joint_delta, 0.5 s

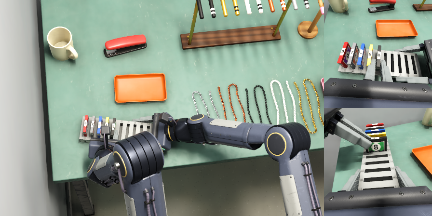R joints -19 80 14 74 71 24 47, 501 270 19, 7 87 -49, 100 -8 0, 77. L joints -10 39 -50 126 130 43 27, 482 339 64, 73 -5 -68, -6 -100 0, 11. Torso joints 500. Camera -76 258 1624, 39 -4 -92, 2 -100 5

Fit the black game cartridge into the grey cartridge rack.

R503501504500502500493490 L500499500500499499501489
